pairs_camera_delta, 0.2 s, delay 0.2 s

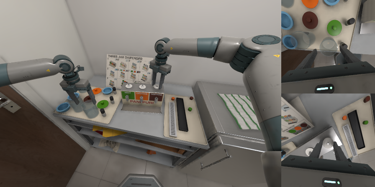R 116 -57 663, -1 74 67, 70 48 -53, 46. L -353 56 606, 0 74 67, 100 0 1, 100. Base. Head 2 42. Camera 582, 0 -74 -67

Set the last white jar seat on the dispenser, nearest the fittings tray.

R: position x=+0 y=+9 z=+8 rotation rx=+0.1 ry=+0.0 rz=+0.0 grip=-3 | L: position x=+0 y=+0 z=+0 rotation rx=+0.0 ry=+0.0 rz=+0.0 | base forward=+0 left=+0 turn_left=+0.0
